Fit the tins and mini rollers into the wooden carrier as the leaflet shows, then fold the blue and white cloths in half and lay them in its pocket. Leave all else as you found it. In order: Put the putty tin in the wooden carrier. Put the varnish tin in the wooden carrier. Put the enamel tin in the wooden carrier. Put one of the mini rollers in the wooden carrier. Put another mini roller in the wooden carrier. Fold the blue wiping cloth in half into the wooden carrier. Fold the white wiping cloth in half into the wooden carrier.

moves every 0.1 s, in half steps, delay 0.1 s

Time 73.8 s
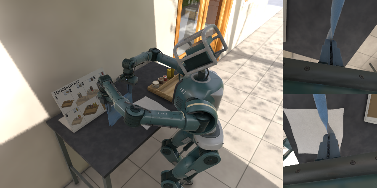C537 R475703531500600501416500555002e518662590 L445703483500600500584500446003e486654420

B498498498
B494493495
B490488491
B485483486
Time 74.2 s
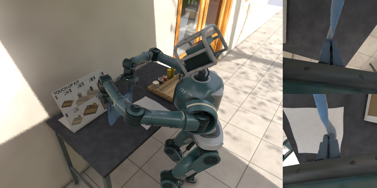C537 R476703532500600501417500555002e520662592 L446703484500600500583500445003e487654422

B481479483
B477475480
B474471477
B472469475
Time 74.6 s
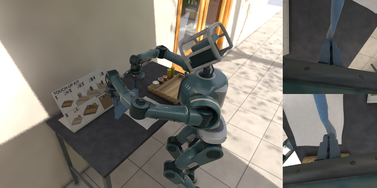C537 R488703545500600501420500559002e535662602 L456703499500600500581500441003e493654435

B470467474
B469466472
B469465472
B468465472
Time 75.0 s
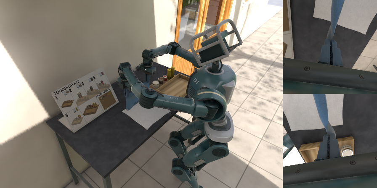C537 R509703566500600501425500566002e560662618 L473703522500600500576500434003e505654455

B469466473
B471468473
B473470475
B475472478
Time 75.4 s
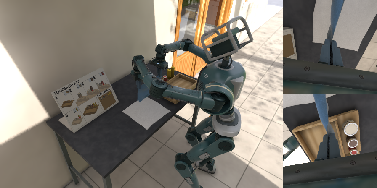C537 R532703585500600501431500572002e588662633 L493703545500600500570500428003e519654475

B478476481
B482480484
B486484487
B490489491
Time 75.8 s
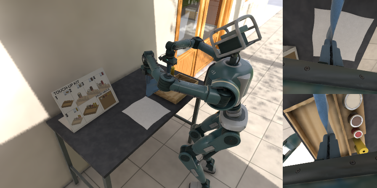C537 R550703597500600500435500576002e609662642 L508703559499600500565500424003e530654488

B495494495
hold
L498502499
hold
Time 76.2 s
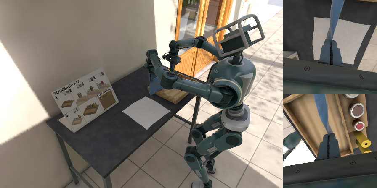C537 R555703601500600500436500577002e615662644 L513703564499600500564500423003e533654492

hold
hold
hold
hold
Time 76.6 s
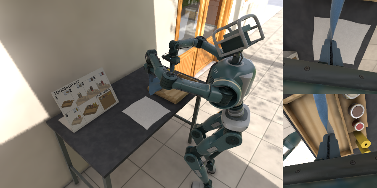C537 R555703600500600501436500577002e614662644 L512703564500600500564500423003e533654492

hold
hold
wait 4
R501500503 L501500503
R507500511500498500500 L509500510500498500500
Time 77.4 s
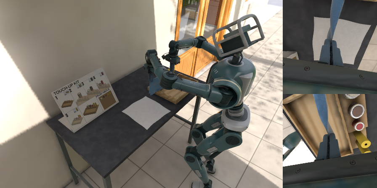C537 R555703600500600501436500577002e614662644 L512703564500600500564500423003e533654492

R516500527 L520500522
R531500551500496500500 L538500543500494500500
R543500572500492500500 L554500559500492500500
R550500583500490500500 L565500569500490500500
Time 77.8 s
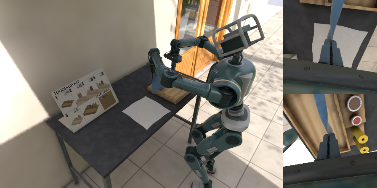C537 R560703609500600501434499575002e620662647 L519703570500600500566500425003e534654496

R552500588500490500500 L568500574500490500500
R552502588500490500500 L570502575500490500500e533494571
R550508583501490498500 L565508569500490500500e535496565
R536526561501492498500 L546528550500492500500e525510549
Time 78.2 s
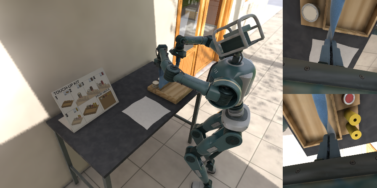C537 R572704628500600501428499570002e638664654 L534703586500600500572500431003e540654510

R520548534 L526550528
R508560513500498500500 L509562511
R506562500 L506564500502500501500
R515554488 L515552488
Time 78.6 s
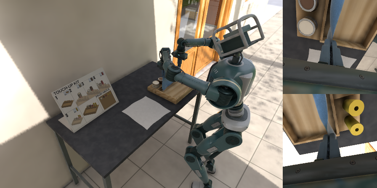C537 R576714635500600501426500567002e647668656 L539715592500600499574500432003e544658518

R525542477 L523540476
R531534471 L529536470
R531536471 L531536471
R533538473 L531538471e488506479
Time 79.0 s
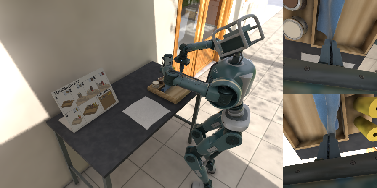C537 R582724630500600501426499567002e651671656 L545724587499600500574501433003e540663513

R533540471e519504500 L531540471e489508482
R533540471 L531540471
R531540472 L531540472
R531542472 L531542472
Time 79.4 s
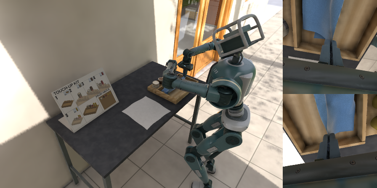C537 R589733623500600501426500567002e656672656 L552733580499600500574501433003e538665508

R531540472 L531542472
R533540473 L531540471
R531540472 L531540471
R524532479 L524532479
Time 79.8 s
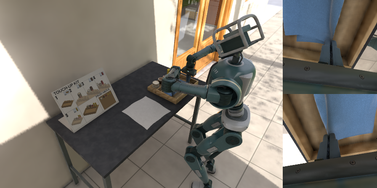C537 R596742617500600501426499567002e659675656 L559742574499600500574501433003e536670505

R518524485 L518524485
R510512491 L510512491
R503504497
hold
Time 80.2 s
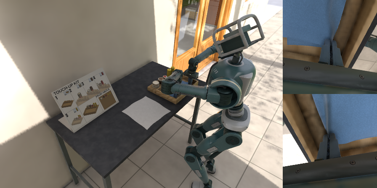C537 R599746614500600501426499567002e660677655 L562746571499600500574501432003e536672503

hold
hold
L500500500500500500519
hold
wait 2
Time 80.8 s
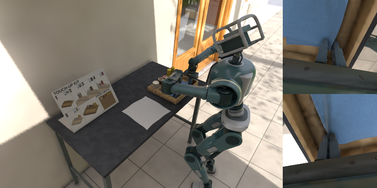C537 R599746614500600500426500567002e660677655 L562746571499600500574501432016e536673503

L499498502
L499486502
L497472503
L487464514e502478507
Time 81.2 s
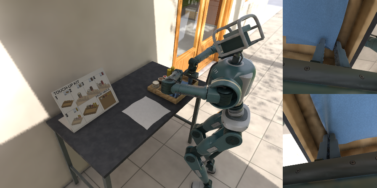C537 R599746614500600500426500567002e660677655 L562745571499600500574501433022e536672503

L475468529e506478519
L470488538
L471508536
L481522523
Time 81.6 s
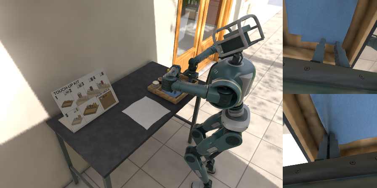C537 R599746614500600501426500567002e660677655 L557739577499600500574501433022e537669506

L493530508
L497532501500500500500
L498528499
L500516500
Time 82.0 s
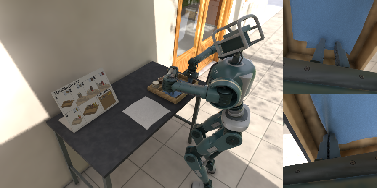C537 R599746614500600501426500567002e660677655 L555745580500600500574500433022e538673509

hold
hold
L504504495
L510504489
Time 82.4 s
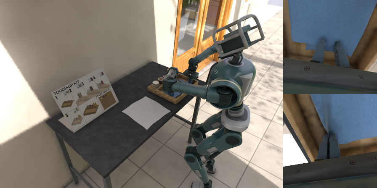C537 R599746614500600501426500567002e660677655 L554747580499600500574500433022e538673509

L512506485
L511506487
L505504491
hold
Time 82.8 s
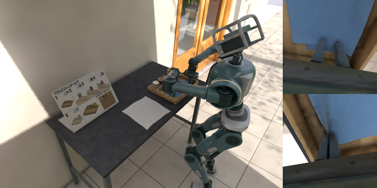C537 R599746614500600501426500567002e660677655 L556747578499600500574501433022e537673508

L501506496
hold
L501504498
L501494498
L501484498500498500500
L496480499500492500500
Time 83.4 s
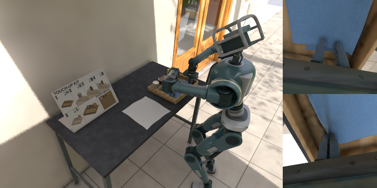C537 R599746614500600500426500567002e660677655 L557746577499600500574500433022e537673507

L491484497498484499534
L486492497498476499500
L484498497501472498500e496494492
L486502497501474498500
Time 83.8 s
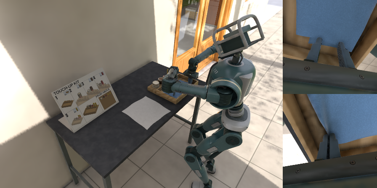C537 R599746614500600500426500567002e660677655 L554743577500600499583500444040e537672506

L488504498500478500500
L492512497500486500500
L494518498500494500500
L498522499
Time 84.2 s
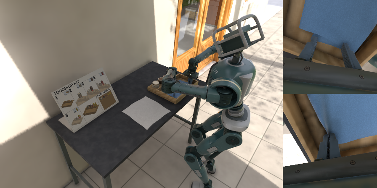C537 R599746614500600500426500567002e660677655 L552745576501600500590499456056e536672505

L500520500
L500512500
hold
hold
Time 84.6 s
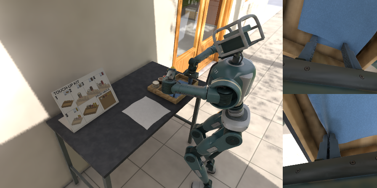C537 R599746614500600501426499567002e660677655 L552747576501600500590499456056e536673505

L496510507500502500500
L492510512500506500500
L489510513499508502500
L489510513499508502500
